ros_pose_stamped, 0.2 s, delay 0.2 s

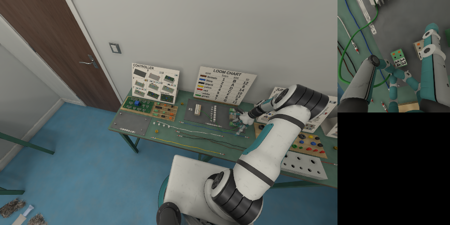R 583 -200 900, -5 24 -97, 20 -95 -24, 2, tips 0 -10 133, 100 -32 140, 6 5 130, -7 7 134, -90 -29 145. Base. Camera 12 203 1761, 53 14 -83, 25 -97 0
pose: {position: {x: 0.5831, y: -0.1997, z: 0.9003}, orientation: {x: -0.987, y: -0.101, z: 0.012, w: 0.121}}
gripper: {position: 0.0018}
thumb: {thumb_x: 0.0000, thumb_y: -0.0095, thumb_z: 0.1326}
index: {index_x: 0.1003, index_y: -0.0324, index_z: 0.1398}
middle: {middle_x: 0.0055, middle_y: 0.0046, middle_z: 0.1303}
ring: {ring_x: -0.0066, ring_y: 0.0074, ring_z: 0.1336}
little: {little_x: -0.0898, little_y: -0.0287, little_z: 0.1452}
base: {forward: 0.0000, left: 0.0000, turn_left: 0.000}

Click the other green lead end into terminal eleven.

pose: {position: {x: 0.5694, y: -0.2034, z: 0.9288}, orientation: {x: -0.993, y: -0.005, z: 0.014, w: 0.120}}
gripper: {position: 0.0000}
thumb: {thumb_x: 0.0000, thumb_y: -0.0047, thumb_z: 0.1283}
index: {index_x: 0.1010, index_y: -0.0324, index_z: 0.1393}
middle: {middle_x: 0.0032, middle_y: 0.0039, middle_z: 0.1288}
ring: {ring_x: -0.0012, ring_y: 0.0013, ring_z: 0.1279}
little: {little_x: -0.0897, little_y: -0.0286, little_z: 0.1452}
base: {forward: -0.0001, left: -0.0002, turn_left: 0.000}
